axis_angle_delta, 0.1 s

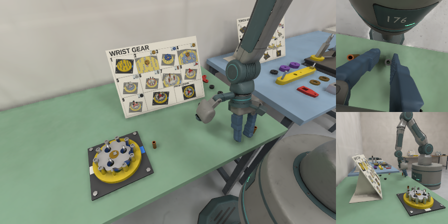R 274 -46 30, -33 15 -93, 39 92 1, 30. Camera 175 368 499, 57 -45 -69, -65 -76 -4

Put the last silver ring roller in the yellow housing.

position: 0.0 0.0 0.0; gripper: 0.9
